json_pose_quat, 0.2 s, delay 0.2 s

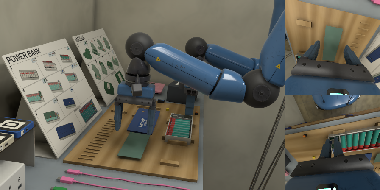R 367 -97 54, 0 0 -100, 0 100 0, 14. L 511 206 84, 0 0 -100, 100 0 0, 79. Base. Camera 359 1089 435, 14 -95 -28, -98 -17 7
{"right": {"position": [0.367, -0.097, 0.054], "rotation": [0.001, 0.000, -1.000, 0.001], "gripper": 0.014}, "left": {"position": [0.511, 0.206, 0.084], "rotation": [0.001, 0.708, 0.706, 0.001], "gripper": 0.079}, "base": [0.000, 0.000, 0.000]}

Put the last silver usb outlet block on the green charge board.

{"right": {"position": [0.368, -0.097, 0.045], "rotation": [0.001, -0.002, -1.000, 0.001], "gripper": 0.012}}
